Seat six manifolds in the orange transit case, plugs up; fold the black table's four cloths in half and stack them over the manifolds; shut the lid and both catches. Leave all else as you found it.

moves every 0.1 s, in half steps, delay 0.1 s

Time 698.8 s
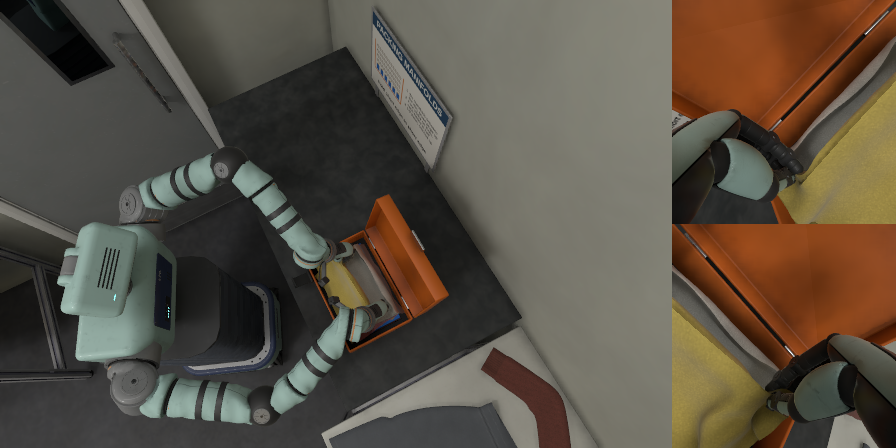C570 R508794291490599494587512548000t512537604i519546606m503545606e439764233 L486794330490599494413488452000t508459601i519458604m503447605e420717370

R511510507500498500500 L508510506
R511508507500498500500 L508510506498498501500
R509508508 L506510506
R507508508500498500500 L504508507500498500500
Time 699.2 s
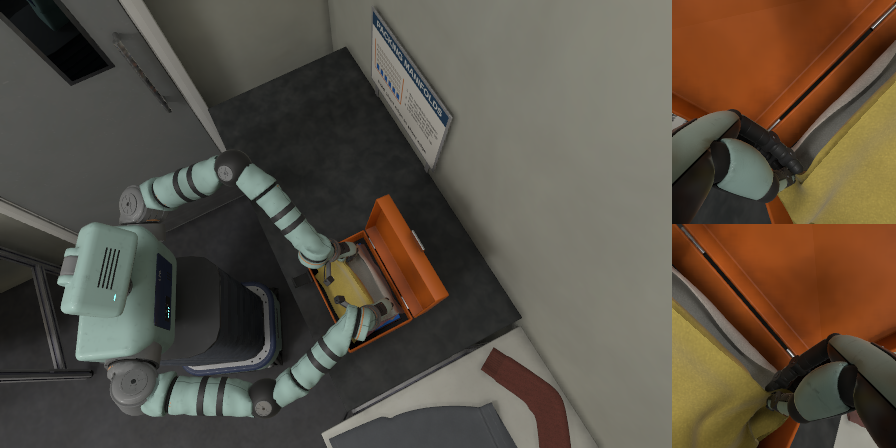C570 R511797293489599494586512550000t512537604i519546606m503545606e439764237 L488797331489599493414487451000t508459601i519458604m503447605e422720370

R507508508 L504508507500498500500
R506508506 L506508506
R506508506498498501500 L506508506500498500500
R506508506 L506510506
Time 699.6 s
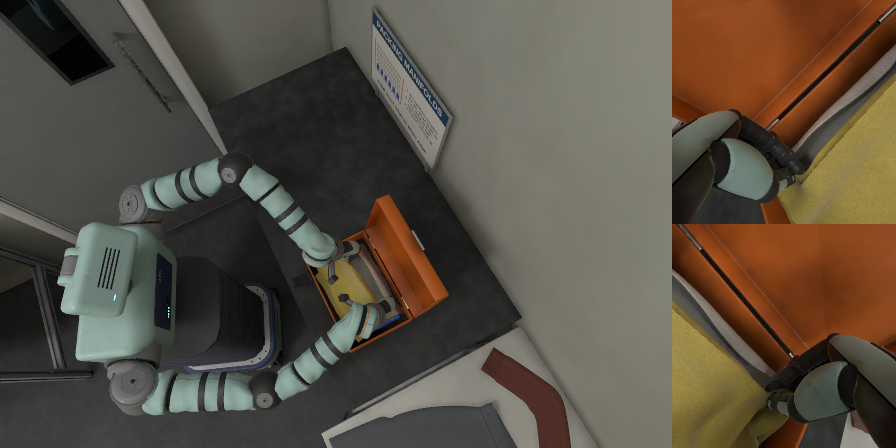C570 R513800294489599494585513551000t512537604i519546606m503545606e440763241 L490800333489599493415487450000t508459601i519458604m503447605e423722369

R506508506 L506508506
R506506506 L504506505498500501500
R503502503 L501504504
R501500502 L501502502500498500500
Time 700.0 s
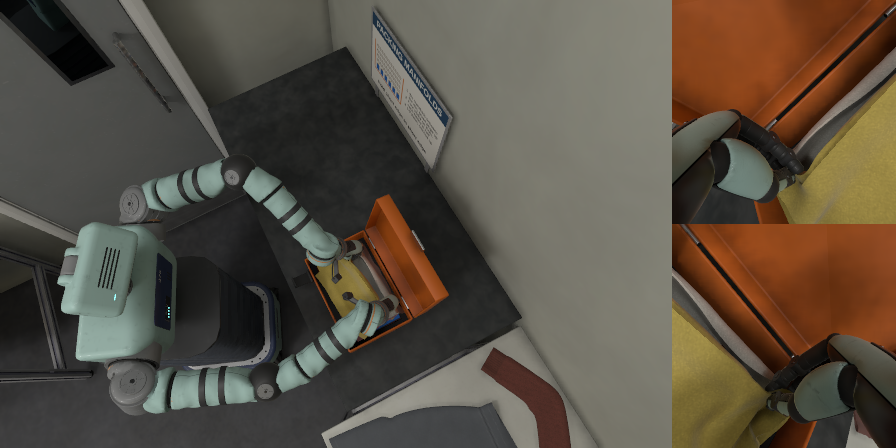C570 R516802296488599493584514552000t512537604i519546606m503545606e440762246 L492802334488599492415486449000t508459601i519458604m503447605e423724369

hold
L498498501
R495498497500498500500
hold
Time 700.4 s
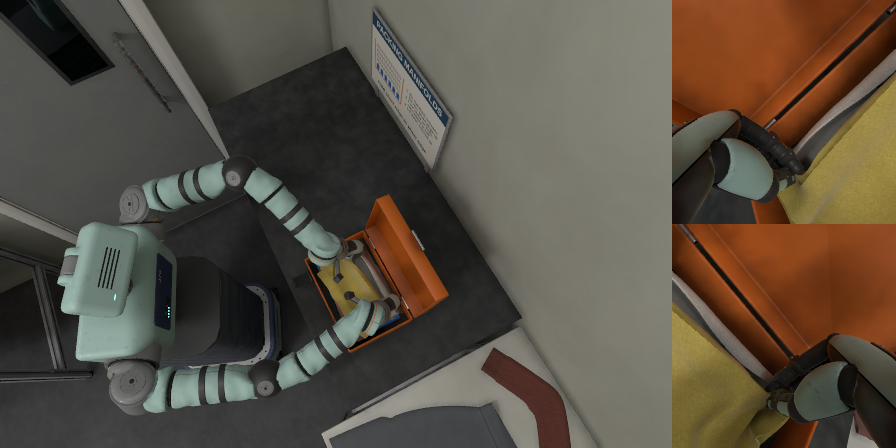C570 R516803296488599493584513552000t512537604i519546606m503545606e440762248 L493803334488599492416486448000t508459601i519458604m503447605e424725369

R496496499
R496496499
R496500501501502496500 L498500501503500497500
R498502501502502493500 L500504500506500494500
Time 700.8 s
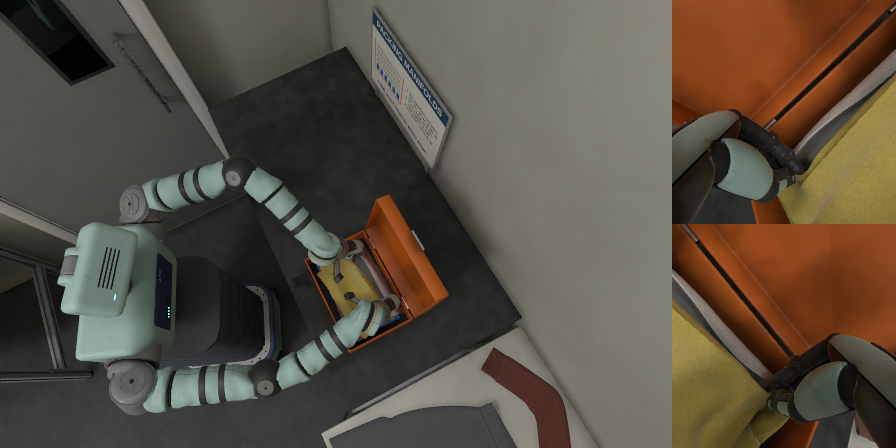C570 R516803296489599493584513552000t512537604i519546606m503545606e440762248 L493803334489599492416486448000t508459601i519458604m503447605e424725369

R500502500504500492500t502507497i498492497m500497498 L501502502506500492500t506487494i498509496m501508497
R503500501506500492500t501501499i498496498m500499498 L503500503506502492500t505501500i499499500m501505499
R501498504506500492500t501490500i499505499m500507499 L504498505506500492500t504513503i500490501m500501500
R503496503506500492500t501495501i499500499m500502500 L504498505506500492500t505513503i499491501m500503500
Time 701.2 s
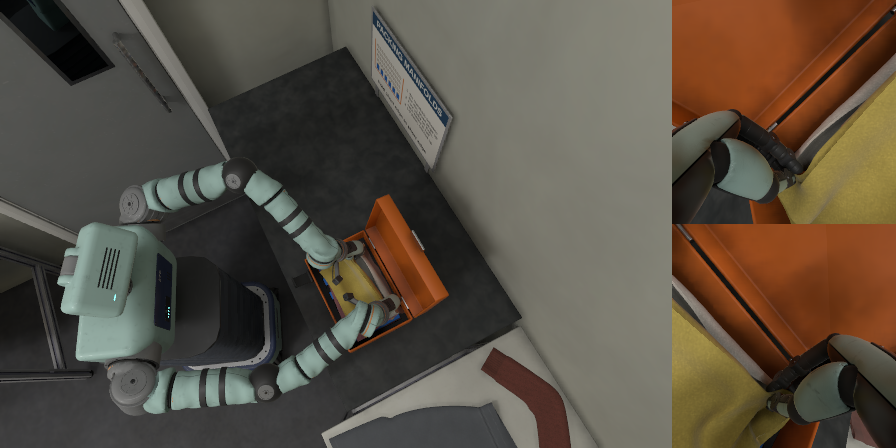C570 R518804297495600496585507552000t512536604i518547606m503545605e439764245 L494804335494600497415494448000t508461601i518458604m504447605e424725368

R503494503507500489500t501490501i500506500m501507501 L506496504505500490500t505518503i499486501m500497500
R503494503507500489500t500495500i500503500m500503500 L505494503505500490500t502507501i499495501m500499500
R506496504506500492500t500491500i500508500m500508500 L503494503506500492500t500507500i500493500m500494500
R506496504506500492500t500498500i500502500m500502500 L504494505506500492500t499501500i500499500m500497500
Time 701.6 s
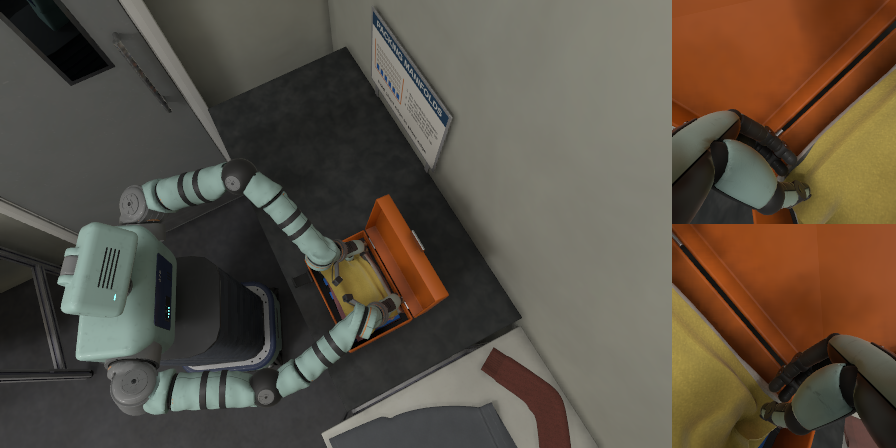C570 R520804298502600501585498552012t513527604i518551605m503552605e439767243 L496804336501600501415502448018t513476605i517445605m503447605e424725366

R504492505t500494500i500506500m500506500 L503494503t499503500i500497500m500495500
Rt500498500i500503500m500502500 L501492502501500497500
R499488503501500497500t500495500i500505500m500505500 L501488502501500497500t500503500i500497500
R499482503t500498500i500502500m500502500 L501484502m500498500
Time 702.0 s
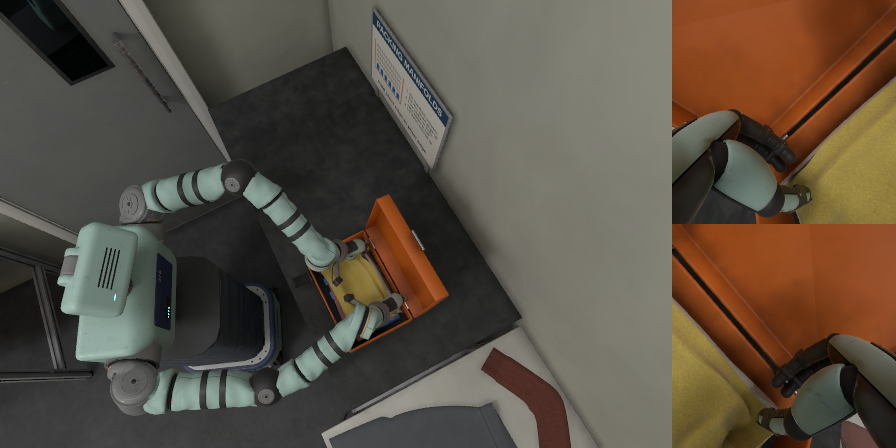C570 R521803299505600503585495552022t512522604i518557605m503557605e439767243 L497803336505600503415506448024t513479604i517442605m503442605e424724365

R498478501t500497500i500503500m500503500 L498480501t500502500i500498500
R496478499 L496478501501500497500t500502500i500498500m500498500
R493474498t500497500i500503500m500502500 L496476499t500502500
R491472497m500502500 L493472498500500500500t500503500i500498500m500498500
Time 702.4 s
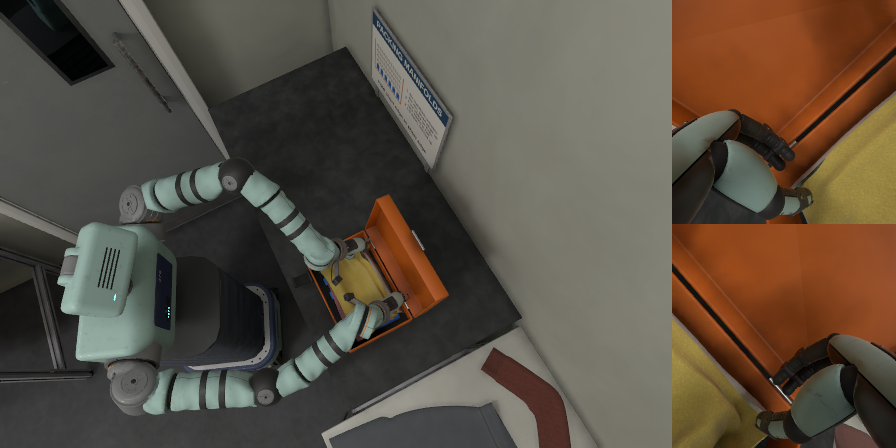C570 R521799299505600503585494552028t512519604i518560605m503560605e439765243 L497799337506600504415507448029t512481604i518440605m503440605e423722365

R490470495t500497500i500502500m500502500 L491472497
R487470494i500502500m500502500 L488472496t500503500i500498500m500498500
R480468492t500498500i500502500m500502500 L483468493i500498500m500498500
R472464486t501498500i500502500m500503500 L476466491t500502500i500498500m500497500
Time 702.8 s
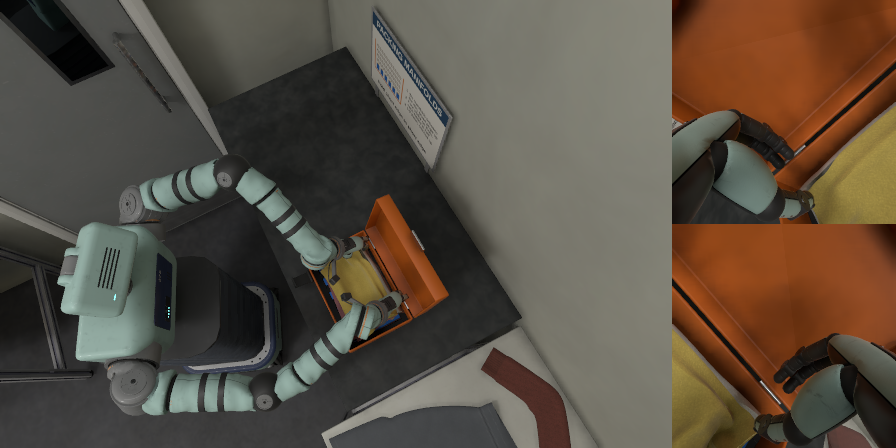C570 R519793298506600503585494552033t512516604i518563605m503562605e440764240 L496793336506600504415507448034t512484604i518438605m503438605e421718366

R465462482502502499500t501497500i500502500m500503500 L466462488t500502500i500498500
R461460477i500502500 L461460484500502500500t500502500i500498500m500498500
R458460476t500497500i500503500m500503500 L458460482t501503500i500497500m500498500
R459460478m500502500 L459458484m500498500
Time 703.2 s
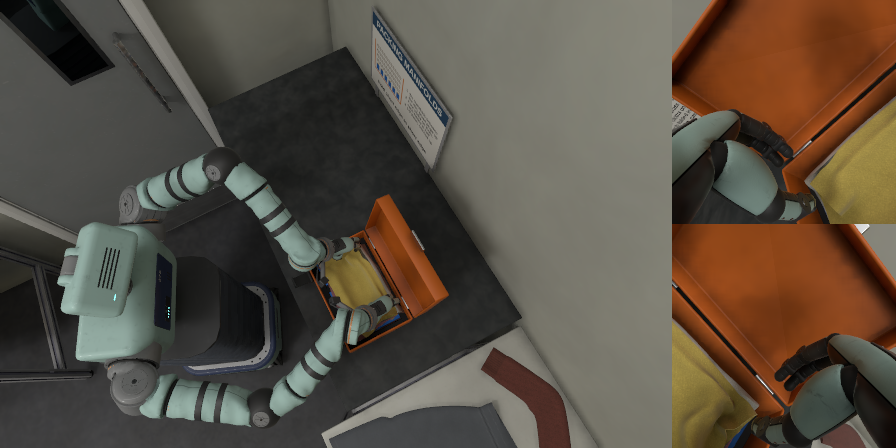C570 R512785293507600504586492551039t513514604i518565605m503565605e439764231 L489785332506600504414507449039t512486604i518435605m503435605e418711367

R459460478499502503500t500497500i500503500m500503500 L459458484t500503500i500497500m500497500
R459460478 L459460484501502502500
R461460477t500496500i500503500m500503500 L461462486t500503500i500497500m500497500
R464464480t500498500m500502500 L464464487
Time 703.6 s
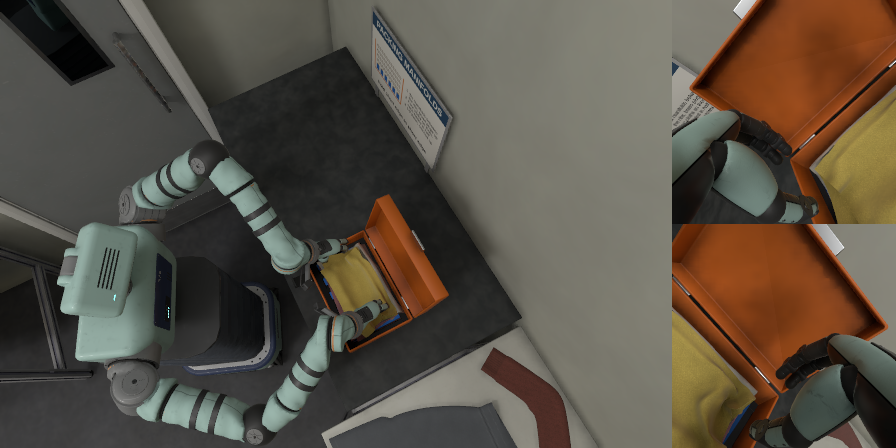C570 R504777288506600503586493550045t513511604i518568605m503568605e437761222 L480777329506600504414507450045t513489604i518432605m503432605e413703367

R474474485500502500500t500498500i500502500m500502500 L473472490t500502500i500498500m500498500
R482482491 L484482495
R491490497t500499500 L491490499t500501500
hold
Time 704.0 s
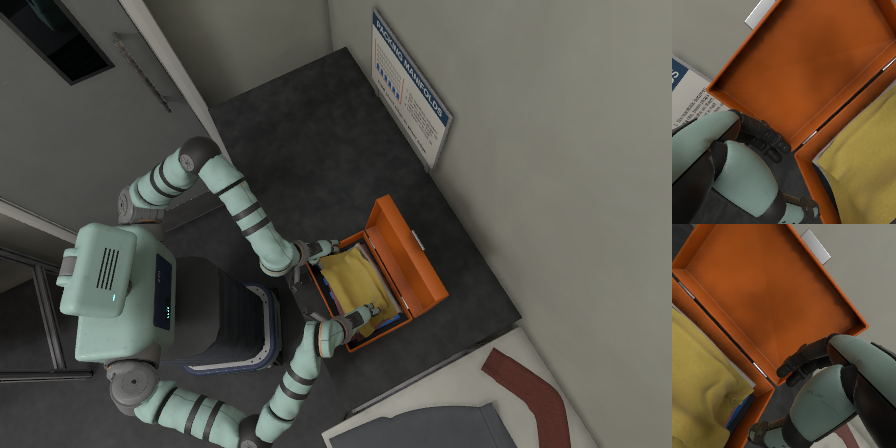C570 R499772285507600503587492550049t513509604i518570605m503570605e436759217 L475772327506600504414507450049t513491604i518430605m503430605e409699367

L498498501
hold
Lt500499500i500501500m500501500
L498502501
L498510501498502501500t500497500i500503500m500503500
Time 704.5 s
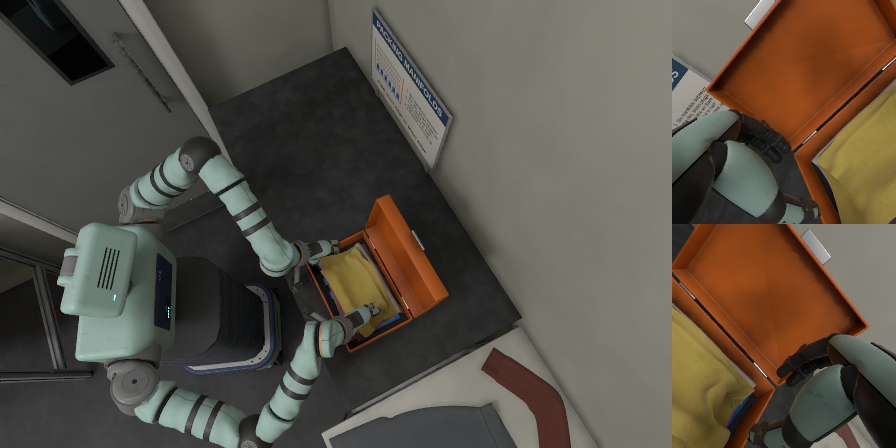C570 R499772285506600503587493550049t513509604i518570605m503571605e436759217 L475772327506600504414507450049t513491604i518430605m503430605e409699367

L497520499t500495500i500503500m500501500
L499526496499500503500t501488499i500508500m500504500
L501530496t500497500i500503500m500504500
L499532496499500503500t500494499i500505499
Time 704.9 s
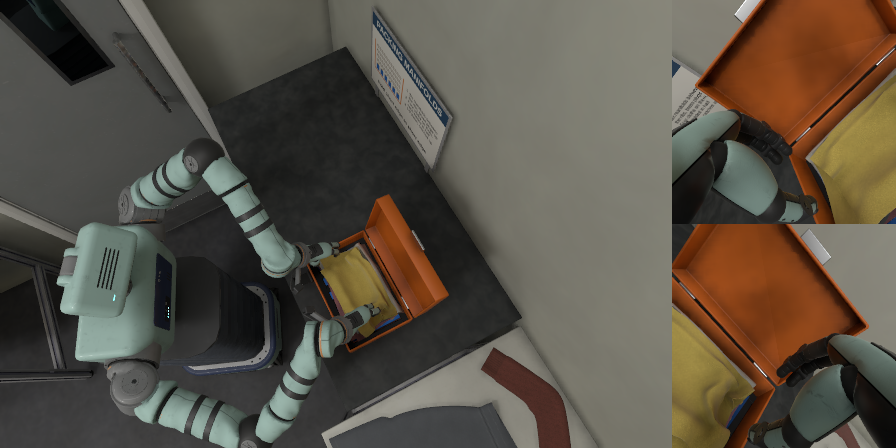C570 R499772285506600503587493550049t513509604i518570605m503571605e436759217 L475777326504600503413505450040t513486604i518434605m503432605e411701367

L499532496497500503500t499500500i500502500
L499530496t500497500i500504500m500505500
L499530496498500501500
L499532496499500503500t500497500i500504500m500505500
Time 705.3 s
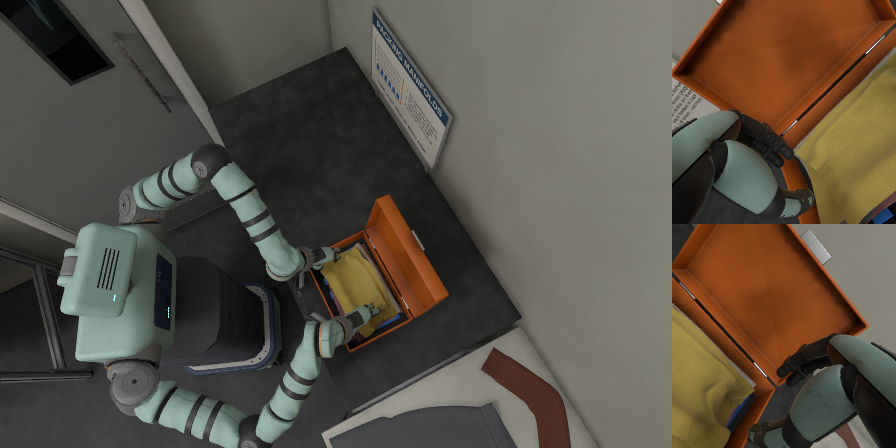C570 R499772285506600503587493550049t513509604i518570605m503571605e436759217 L476784325502600502414503450032t513482604i518439605m503436605e414705366

L499530498497500503500t500499500i500502500
L499530498t500494499i500504499m500502499
L499530496499500503500t500500501i500501500m500502500
L499532496499500503500t500497500i500503500m500505500
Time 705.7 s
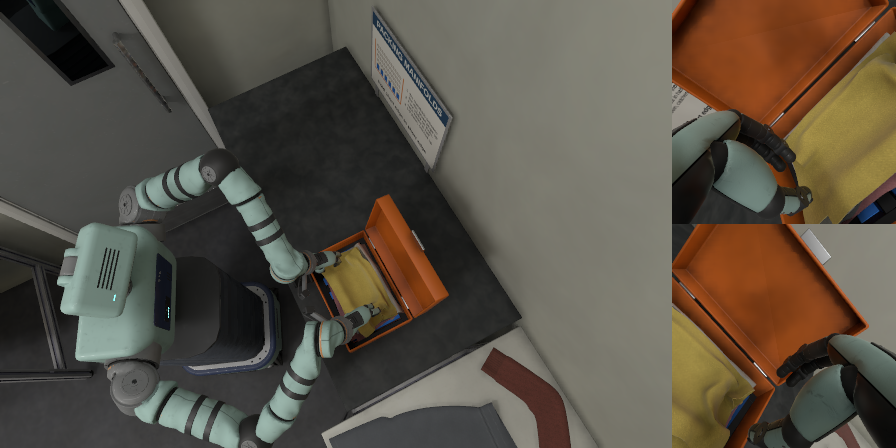C570 R499772285506600503587493550049t513509604i518570605m503571605e436759217 L476792324500600500413500450025t513479604i518442605m503441605e417710365

L499532496t500498501
L499530496497500503500t500496500i500503500m500505500
L499528496t500496500i500504500m500505500
L497528499t500495500m500505500
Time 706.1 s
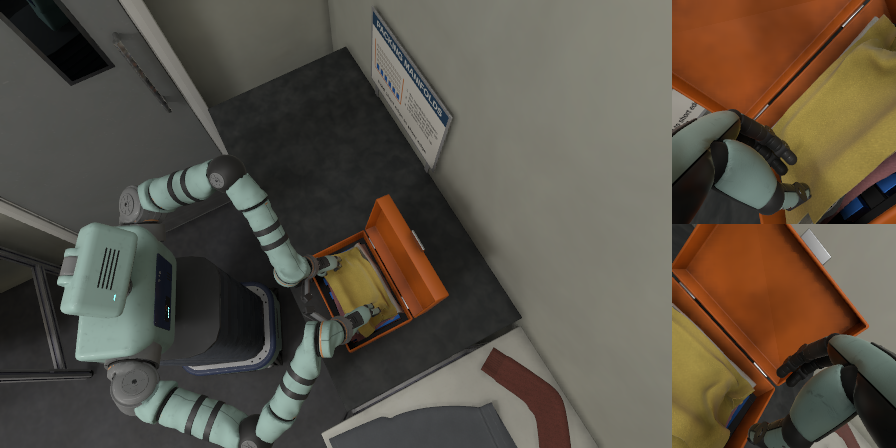C570 R499772285506600503587493550049t513509604i518570605m503571605e436759217 L476800323498600499414498450018t513476605i518445605m503446605e420714363

L498522501t500495500i500504500
L496518501498500501500t500497499i500501500m500501500
L496514499t501488496i500507498m500504498
L498514501t500499500i501500500m500501500
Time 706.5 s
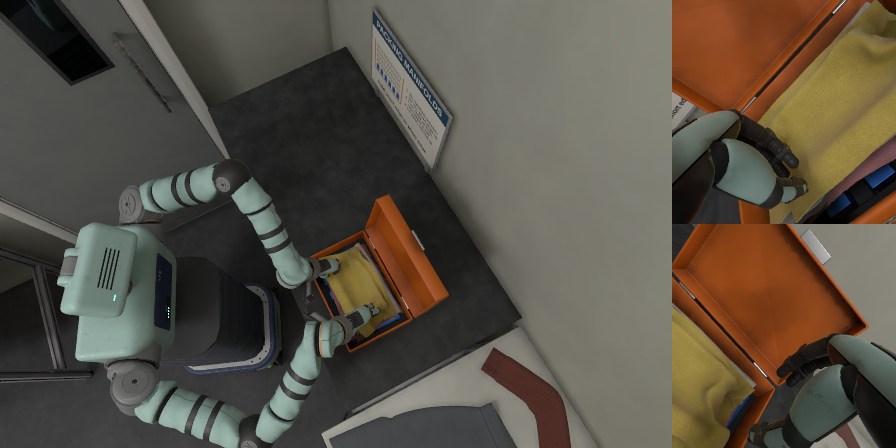C570 R499772285506600503587493550049t513509604i518570605m503571605e436759217 L476805322497600498414497450008t513471604i518449605m503451605e422718363

L498514501t500493498i500504499m500502499
L496514501t501489495i499507497m500504498
L496510501t499504501i500499501m500498501
L498506501
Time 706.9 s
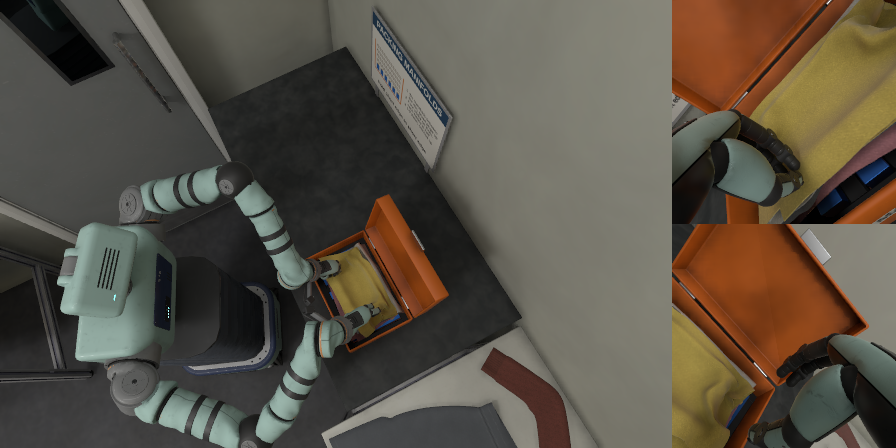C570 R499772285506600503587493550049t513509604i518570605m503571605e436759217 L476809322497600498414496450000t514463602i518454604m503454604e423721362

L497502503
L496498508
L495496510
L496496512
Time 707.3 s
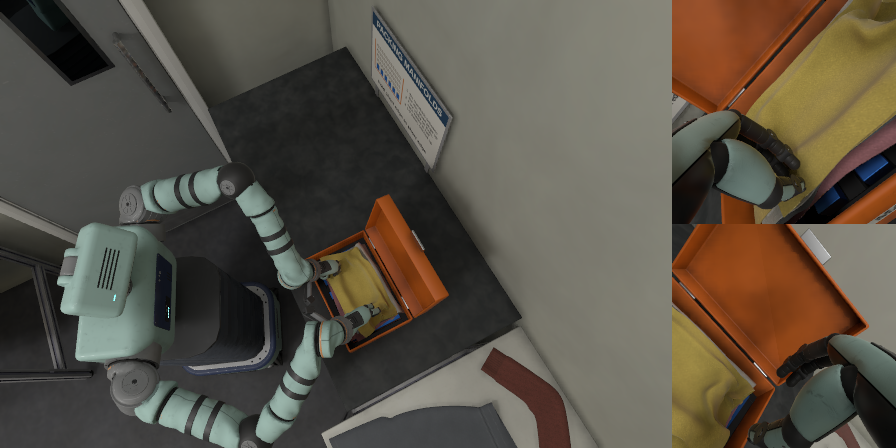C570 R499772285506600503587493550049t513509604i518570605m503571605e436759217 L476811322497600498413496450006t512470604i518451605m503451605e423721362

L494498515
L494498515
L494498513
L494496513
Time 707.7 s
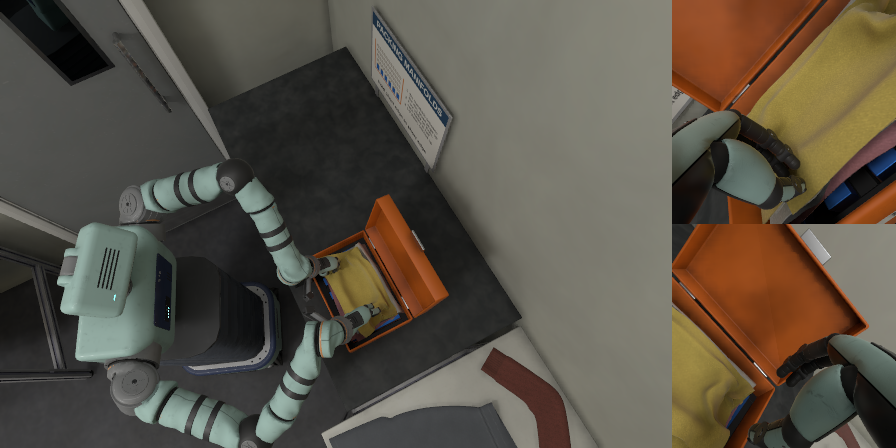C570 R499772285506600503587493550049t513509604i518570605m503571605e436759217 L475811325497600498413496450007t512470604i518451605m503451605e423721365

L494496515
L494498515
L496498514
L496496512
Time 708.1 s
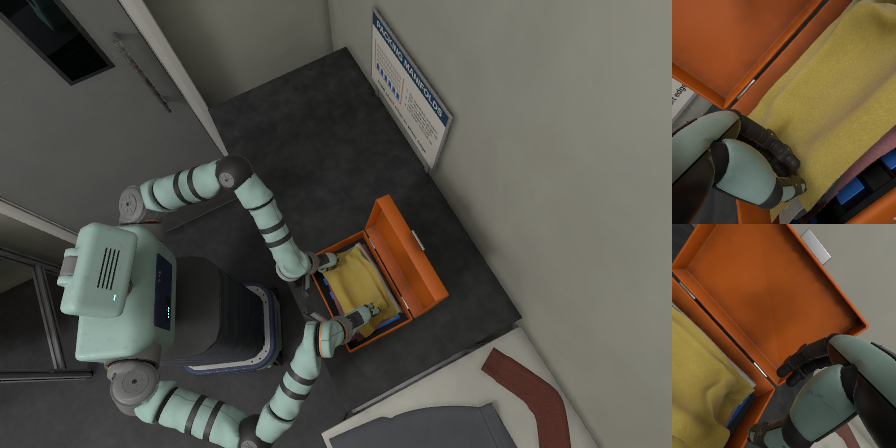C570 R499772285506600503587493550049t513509604i518570605m503571605e436759217 L474811328497600498414496450007t512470604i518451605m503451605e422720367

L494496513
L494498513
L495498510
L496498508
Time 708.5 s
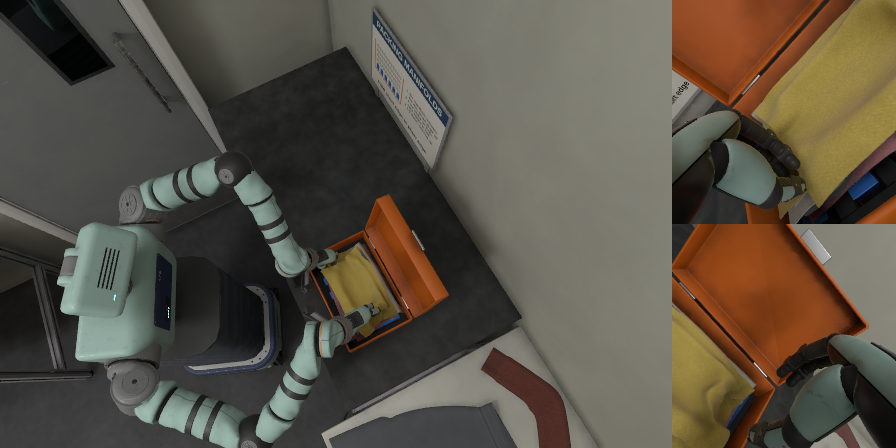C570 R499772285506600503587493550049t513509604i518570605m503571605e436759217 L474811331497600498413496450007t512470604i518451605m503451605e422719369

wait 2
L498496501
hold
R498498501m500499500
R498504501 L498494501
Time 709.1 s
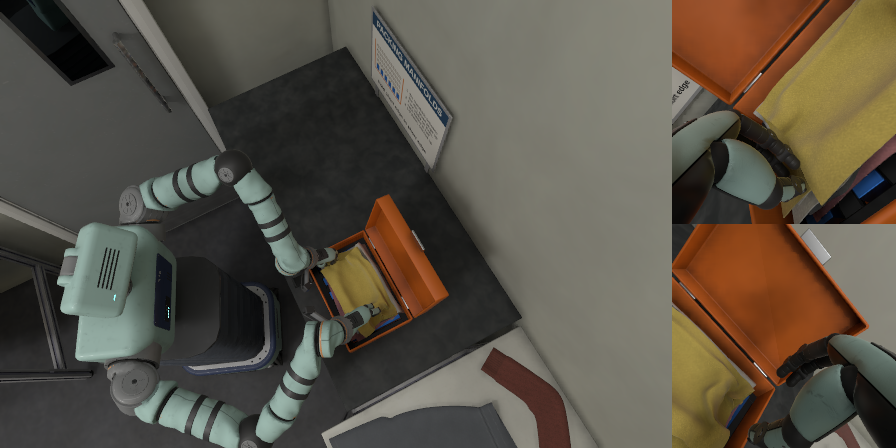C570 R499772285506600503587493550049t513509604i518570605m503571605e436759217 L474811331497600498413496450007t512470604i518451605m503451605e421719370

R500512500t500502500i500498500m500498500 L498490501
R503524501499500503500t500505500i500497500 L498482501
R504534501t500503500i500498500m500498500 L496476501
R506540500t500505500i500497500m500498500 L496472499
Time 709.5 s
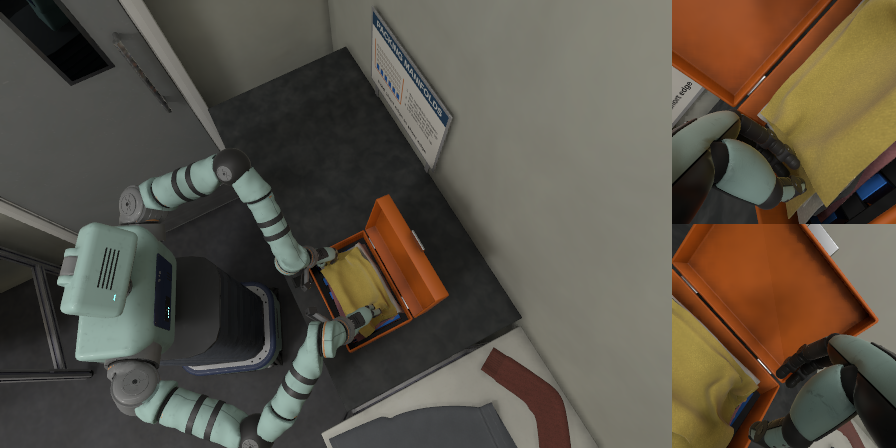C570 R500777285505600503587494550045t513511604i518568605m503569605e436760217 L474808331497600498414496450007t512470604i518451605m503451605e421718370

R507542502498500501500t501512499i500492499m500495499 L497470499502502499500t500502500i500498500m500498500
R508542499499500503500t500501500i500499500m500499500 L499464496501504497500
R508544499t500508499i500494499m500496499 L498458494501504497500t500503500i500497500m500498500
R506544500498500501500t499498500i500500501m500498500 L497454492501504497500m500498500
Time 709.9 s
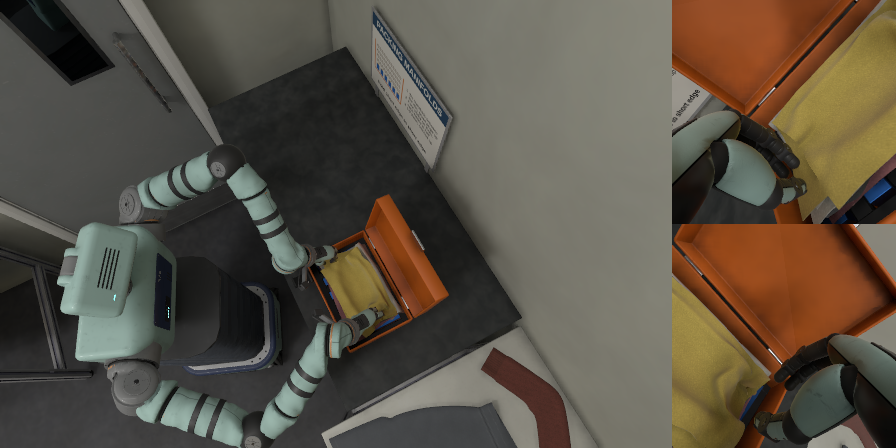C570 R502787285503600502587496550035t513517604i518564605m503566605e435765218 L474801331498600498413498452010t512472604i518449605m503449605e419714370

R506544500498502501500t500503500i500498500m500499500 L497452492503504497500t500503500i500497500m500497500
R506542500t501511498i500493499m500496500 L497452492503504495500t501503500i500497500m500497500
R506544500499500503500t500501500i500497500 L497454491503506495500
R506542500t500503500i500496500m500498500 L497452491t500503500i500497500m500497500
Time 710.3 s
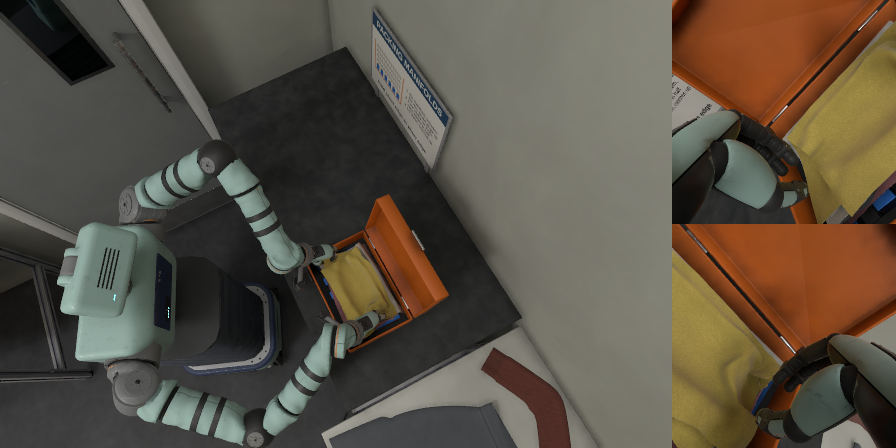C570 R504798285502600501587497549024t513524603i518559605m503562605e434771219 L474791329501600500411501455016t513475604i518446605m503446605e416708370

R506536500t499495501i500501500m500499500 L497452492501504497500t500503500
R503528501t500499500i500499500 L497452492503506495500t500504500i500497500m500497500
R501522502t500497500i500501500m500498500 L497452491503506495500
R498516501t500498501 L497454491503504497500t500503500i500497500m500497500
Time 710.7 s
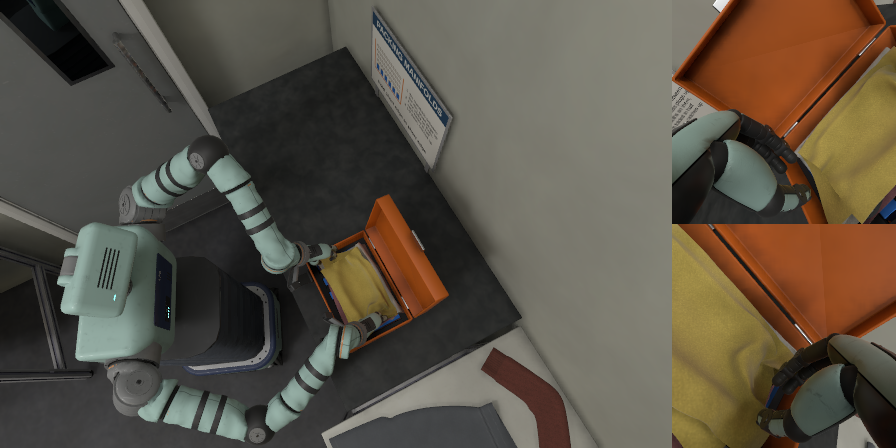C570 R506806285501600501587498549025t513521604i518558605m503560605e434774221 L474781327504600502409505458023t513479604i518443605m503443605e412703370

R498514501 L497460492501504497500
R498514501 L498470494501504497500t500502500i500498500m500497500
R499514503 L499480498
R499514503 L498488501i500499500m500499500
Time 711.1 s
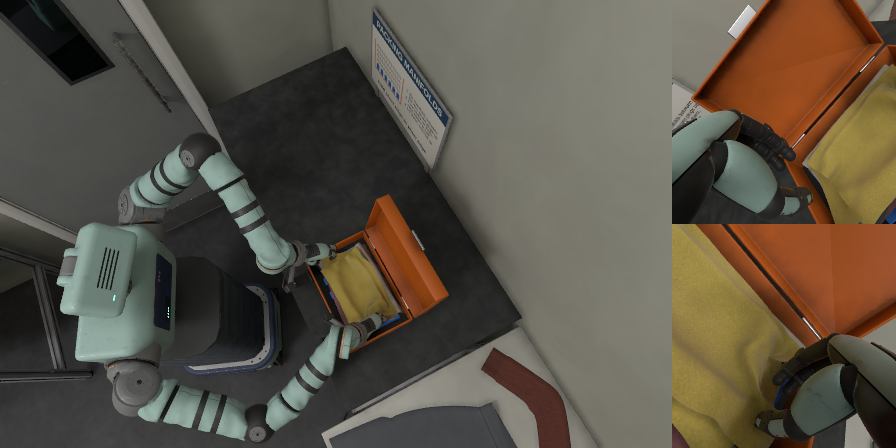C570 R506810285502600501587498549027t513519605i518559605m503559605e433777221 L474774325506600503408507461028t513481604i518440605m503440605e409699370

R498512501
R498508501
R498504501
hold
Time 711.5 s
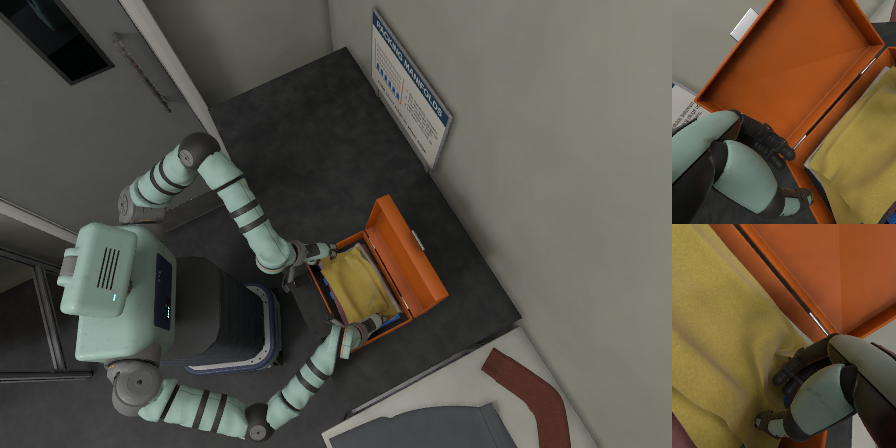C570 R506813285502600501587498549027t513519605i518559605m503559605e433778222 L474773325506600503408507461029t512481604i518440605m503439605e409698369

Rt500500499
hold
Ri500501501
hold
R496502501
R496506499t500502500i500499500m500498500
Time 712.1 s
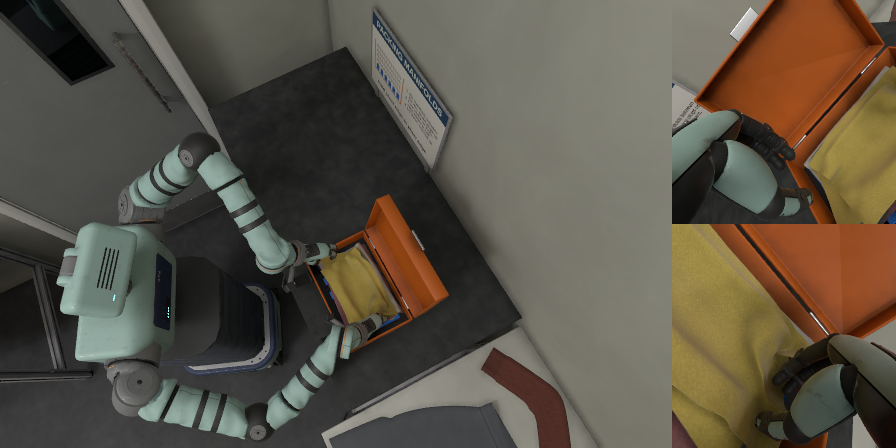C570 R506813285502600501587498549027t513519604i518559606m503559605e433778222 L474773325506600503408507461029t512481604i518440605m503439605e409699369

Rt500505500i500495499m500499500
Rt501515497i500488497m500495499
Rt503525492i499482494m500492497
Rt503524491i499483494m500491497
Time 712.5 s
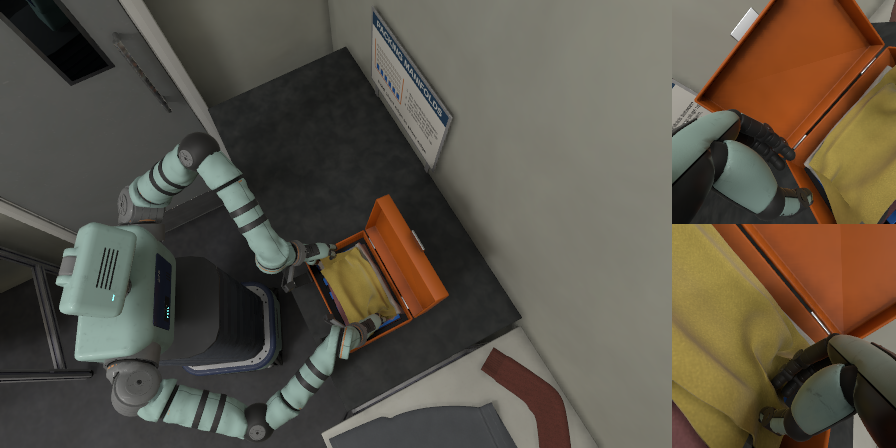C570 R506813285502600501587498549014t513527603i518552604m503556604e433778222 L474773325506600503408507461029t512481604i518440605m503439605e409699369

Rt502515494i499489496
R496498499m500496500
Rt502511496
R496498499t501508497i500492498
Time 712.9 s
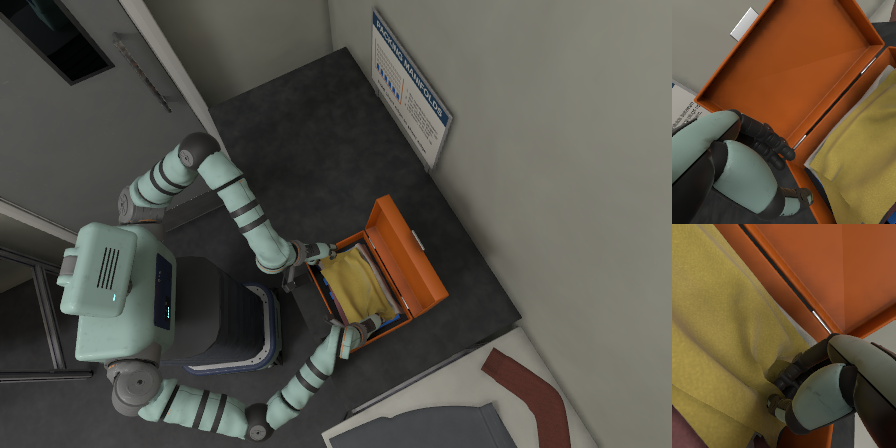C570 R506814285502600501587498549000t513536601i517547603m503549603e432779221 L474773325506600503408507461029t512481604i518440605m503439605e409699369

Rt501508498
Rt501507498
Rt502510497i500490497m501496500
R496500499t502514494i500487495m501495499
Rt503517492i499485494m500494498
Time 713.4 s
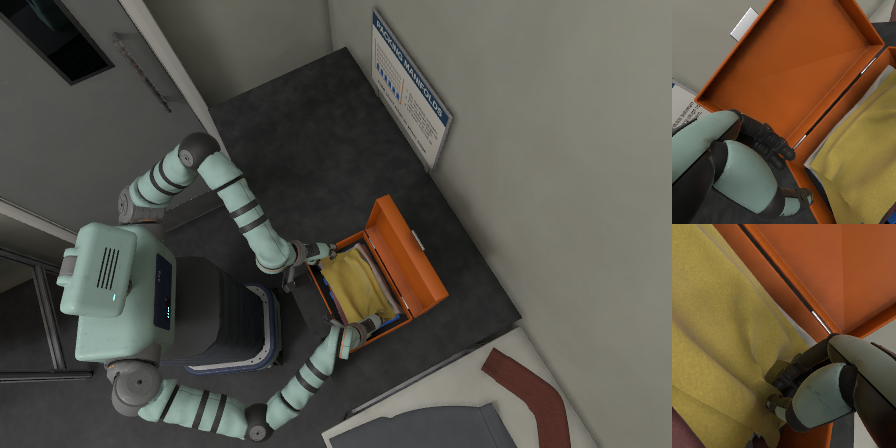C570 R506814285502600501587498549000t513536602i517547604m504548604e432779221 L474773325506600503408507461029t512481604i518440605m503439605e409699369

R496500499t503520490i499483492m500493497
Rm500493497
Ri502482492
R497500499t504521489m501493497
hold
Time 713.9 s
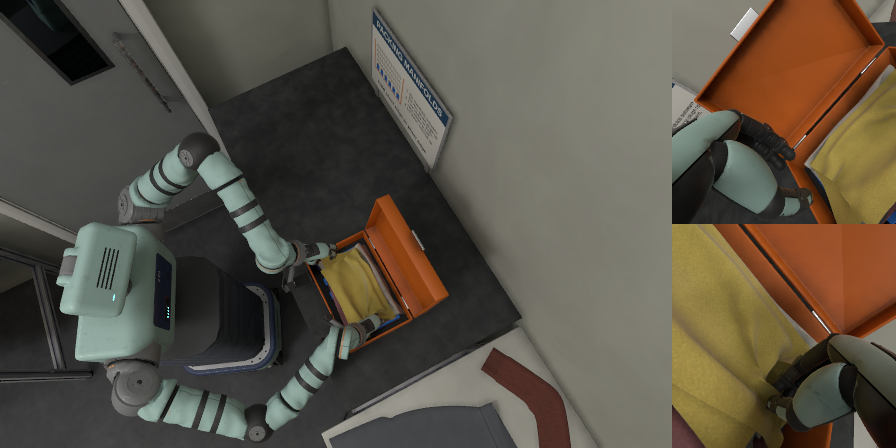C570 R505813285502600501587498549000t512536602i516546605m503547604e432779221 L474773325506600503408507461029t512481604i518440605m503439605e409699369

R496500499
Rm500492497
Ri500482492
hold
Rt504522488i500481491
Rt504523488
hold
Rm501492496
R496498501
R496494501m500492496
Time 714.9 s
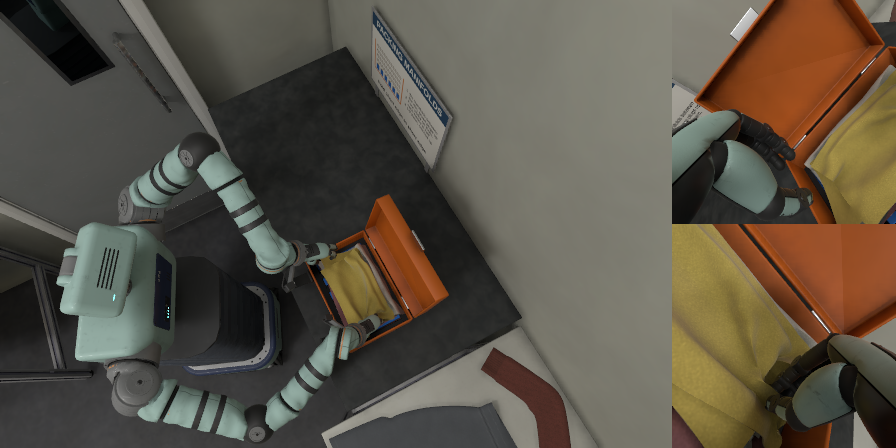C570 R505813285502600501587498549000t513535602i517546605m504546604e432779221 L474773325506600503408507461029t512481604i518440605m503439605e409699369

R496490501
R495486504
R493484504
R493486504
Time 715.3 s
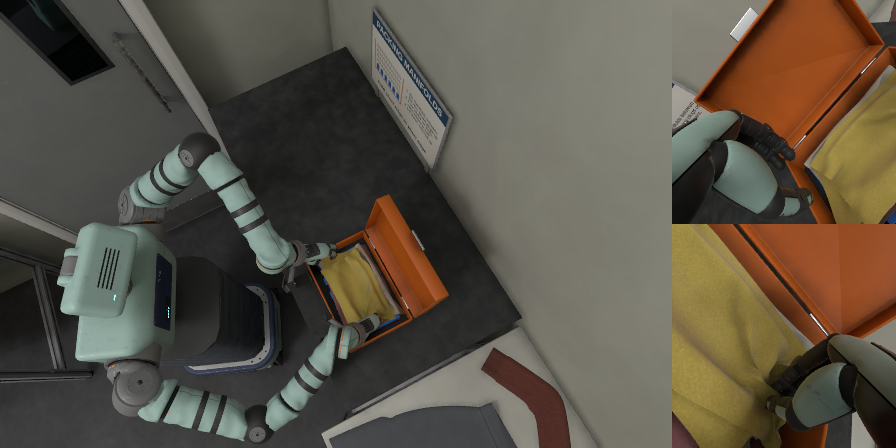C570 R505812285502600501587498549000t513535602i517546605m503545604e432778221 L474773325506600503408507461029t512481604i518440605m503439605e409699369

R493490504
R490492508
R488494508
R488494508
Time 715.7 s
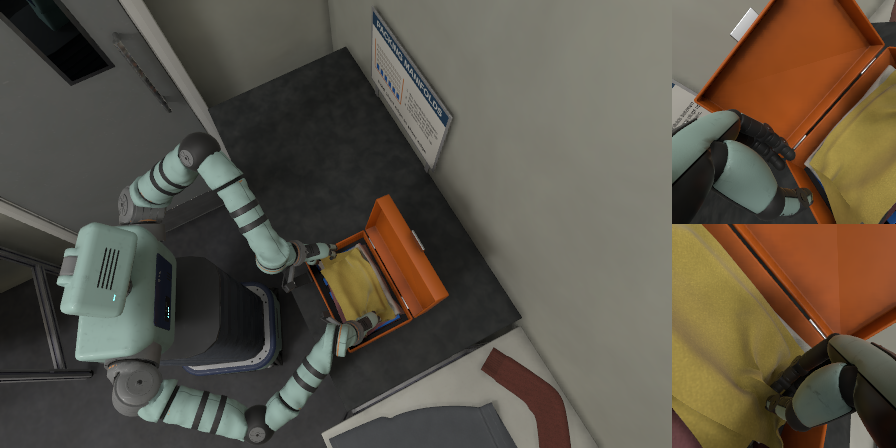C570 R503810286502600501587498549000t513535602i517546605m503545604e433778220 L474773325506600503408507461029t512481604i518440605m503439605e409698369

R488494508
R489494510
R489494510
R489494510
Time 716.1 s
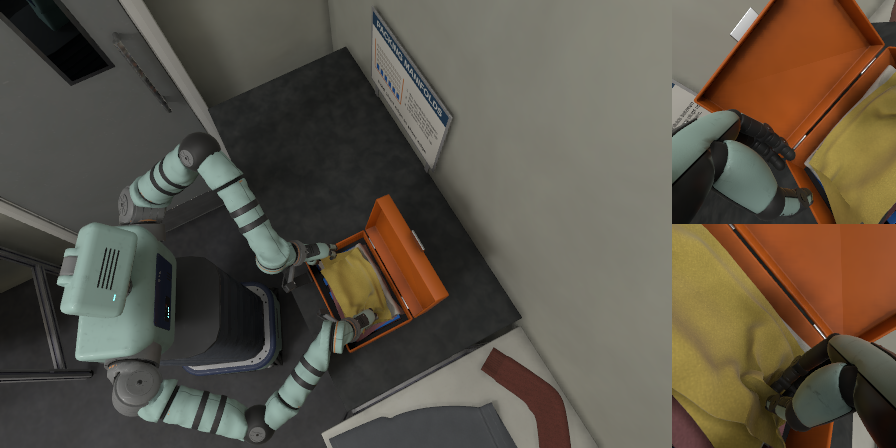C570 R501810288502600501587498549000t513535602i517546605m503545604e433778221 L474773325506600503408507461029t512481604i518440605m503439605e409698369

R490494508
R490494508
R490494508
R492496507
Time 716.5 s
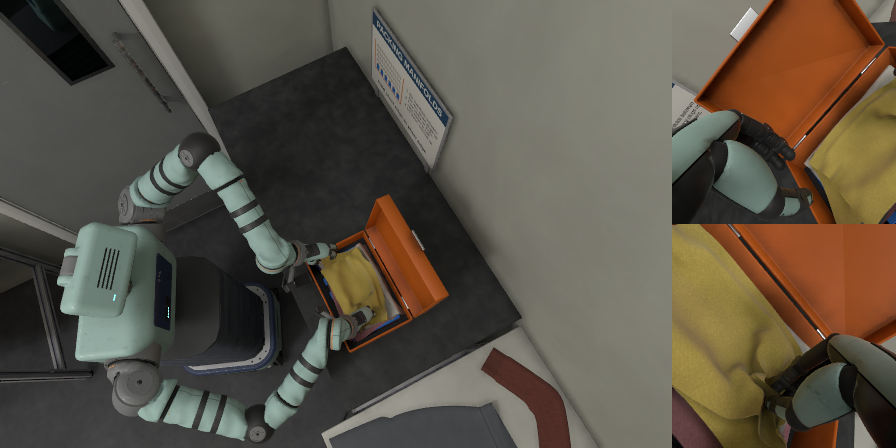C570 R499809290502600501587498549000t513535602i517546605m503545604e433778221 L474773325506600503408507461029t512481604i518440605m503439605e409698369

R493496504
hold
hold
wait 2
L501504502
